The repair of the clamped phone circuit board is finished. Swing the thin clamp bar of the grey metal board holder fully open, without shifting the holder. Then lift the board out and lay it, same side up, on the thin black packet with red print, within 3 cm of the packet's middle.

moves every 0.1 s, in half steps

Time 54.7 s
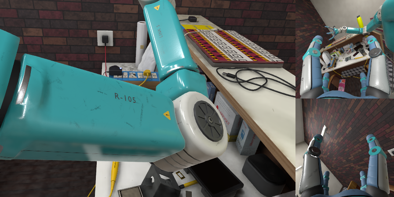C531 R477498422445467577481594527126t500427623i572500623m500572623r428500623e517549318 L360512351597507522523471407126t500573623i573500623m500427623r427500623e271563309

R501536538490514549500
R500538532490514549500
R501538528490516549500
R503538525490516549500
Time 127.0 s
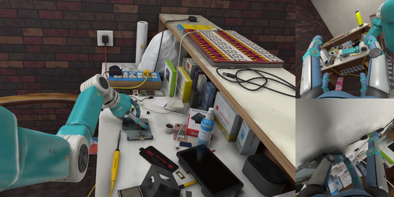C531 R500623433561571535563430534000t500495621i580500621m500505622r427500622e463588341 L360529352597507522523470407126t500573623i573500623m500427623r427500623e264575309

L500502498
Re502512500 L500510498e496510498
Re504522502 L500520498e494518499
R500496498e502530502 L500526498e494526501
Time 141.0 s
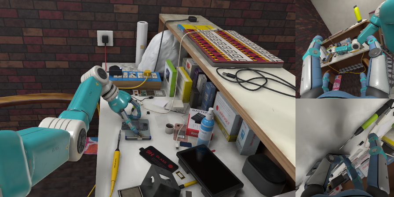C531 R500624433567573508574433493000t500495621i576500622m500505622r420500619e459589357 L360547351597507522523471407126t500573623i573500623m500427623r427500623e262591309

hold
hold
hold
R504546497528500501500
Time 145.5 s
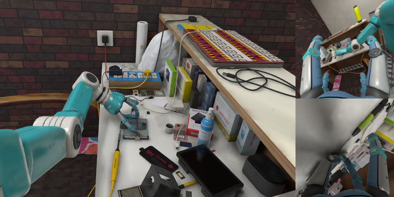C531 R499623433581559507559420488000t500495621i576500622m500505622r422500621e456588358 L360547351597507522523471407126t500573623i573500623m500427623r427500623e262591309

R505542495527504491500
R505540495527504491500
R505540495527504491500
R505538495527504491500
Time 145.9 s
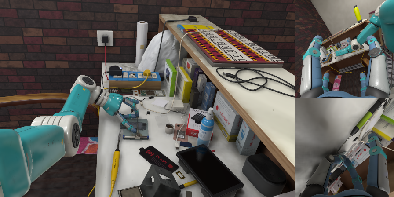C531 R499623433585552507552416485000t500495621i576500622m500505622r422500621e455588358 L360547351597507522523471407126t500573623i573500623m500427623r427500623e262591309

R505538495527504491500
hold
R505540495
hold
hold
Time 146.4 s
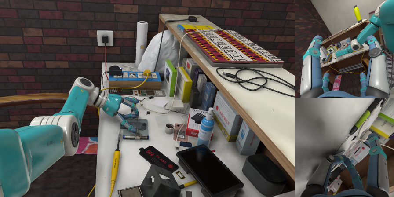C531 R499623433587548507549414483000t500495621i576500622m500505622r422500621e455588358 L360547351597507522523471407126t500573623i573500623m500427623r427500623e262591309

R505540493526502499500
R505540493529504495500
R505542493529504495500
R503542490531504496500
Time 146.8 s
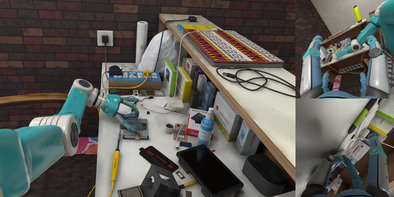C531 R499622433589544508545413480000t500495620i576500622m500505622r422500621e455588358 L360547351597507522523471407126t500573623i573500623m500427623r427500623e262591309

R505542491532504500500
R505542491534502504500
R505542491535502506500
R505544491535502508500
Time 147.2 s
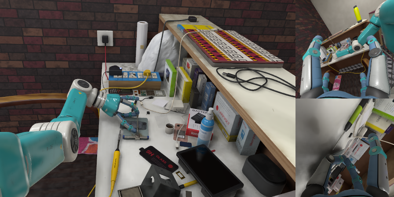C531 R499621433590543510544414475000t500495621i576500622m500505622r422500621e455591356 L360546351597507522523471407126t500573623i573500623m500427623r427500623e262591309

R505544493537502509500
R505546493537502509500
hold
hold
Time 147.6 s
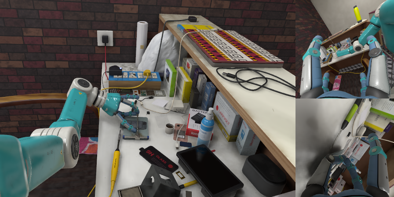C531 R499620432589544512546416472000t500495621i576500622m500505622r422500620e455593354 L360546351597507522523471407126t500573623i573500623m500427623r427500623e262591309

R505552495
hold
hold
R504550497530504502500
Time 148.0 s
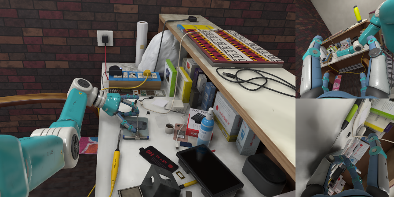C531 R499620432589544512546416471000t500495621i576500622m500505622r421500620e455593354 L360546351597507522523471407126t500573623i573500623m500427623r427500623e262591309

R502550498531504498500
R502548500529504497500
R502546502529504497500
R501546504529504497500
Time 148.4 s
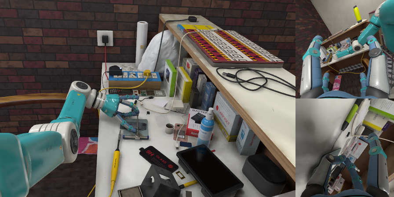C531 R499620433592538511540413470000t500496620i576500622m500506622r421500620e455591356 L360546350597507522523471407126t500573623i573500623m500427623r427500623e262591309

R501544504529504497500
R501544504
hold
R501542504530500504500
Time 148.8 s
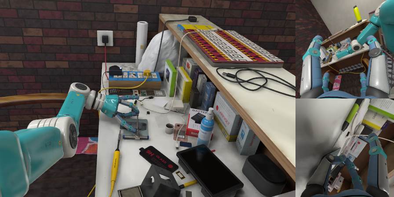C531 R499620433593536510537412471000t500496620i576500622m500506622r421500620e454589357 L360546350597507522523471407126t500573623i573500623m500427623r427500623e262591309

hold
hold
R502540502535500508500
R502536500539498511500
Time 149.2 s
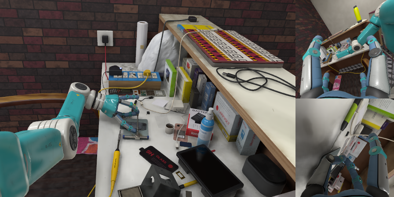C531 R499620433593536511538413468000t500495620i576500622m500506622r421500620e454590357 L360546350597507522523471407126t500573623i573500623m500427623r427500623e262591309

R502534498541498511500
R502534498539500511500
R500534496539500511500
R500534496539500511500
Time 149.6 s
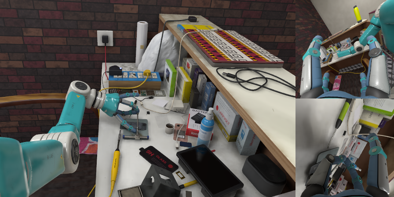C531 R499618432591539516542418462000t500495620i576500622m500505622r420500620e456596352 L360546351597507522523471407126t500573623i573500623m500427623r427500623e262591309

R500532496539500511500
R500530496539498513500
R500528496538498515500r504500502
R500526496538500515500
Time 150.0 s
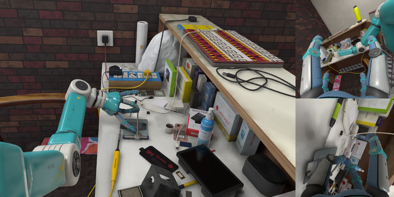C531 R499616431588541523547425454000t500495620i576500622m500505622r419500619e457601348 L360546351597507522523471407126t500573623i573500623m500427623r427500623e262591309

R500524496537500513500
R500524498533498512500
R500526498527500509500
hold
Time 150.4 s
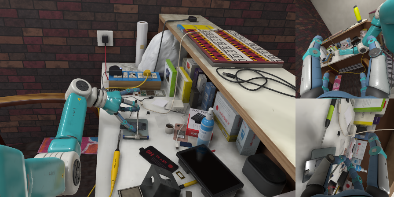C531 R500614430586542527550431448000t500495620i576500622m500505622r421500620e457604345 L360546351597507522523471407126t500573623i573500623m500427623r427500623e262591309

hold
hold
R500526500524502505500
R499520496530502504500
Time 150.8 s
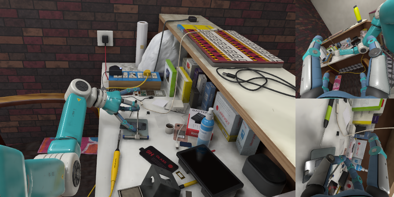C531 R500614430587541528550434444000t500495620i576500622m500505622r423500621e457604345 L360546351597507522523471407126t500573623i573500623m500427623r427500623e262591309

R499516494532502504500
R501512494530502504500
R501508492530504502500
R499504492528504501500
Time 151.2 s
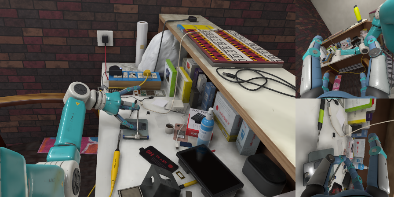C531 R500612429587536533549443434000t500495620i576500622m500505622r429500624e458607341 L360547351597507522523470407126t500573623i573500623m500427623r427500623e262591309

R499502492524504501500
R499502492524504501500
R499500492522506501500
R499498492522506501500
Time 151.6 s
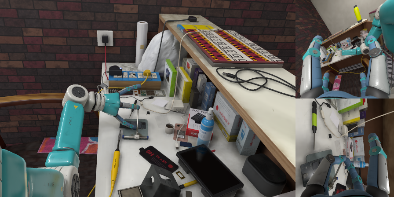C531 R500611428588532535546453425000t500496620i576500622m500505622r429500624e457609339 L360547351597507522523470407126t500573623i573500623m500427623r427500623e262591309

R499496492520504498500
R497496492518504498500
R499498494512504499500
hold
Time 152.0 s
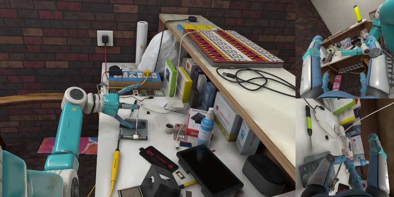C531 R500610427589527536544460420000t500496620i576500622m500505622r427500623e457610338 L360547352597507522523470407126t500573623i573500623m500427623r427500623e262591309

hold
hold
R498502498502500500500
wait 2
R500498498504500500500
R500496496506500499500
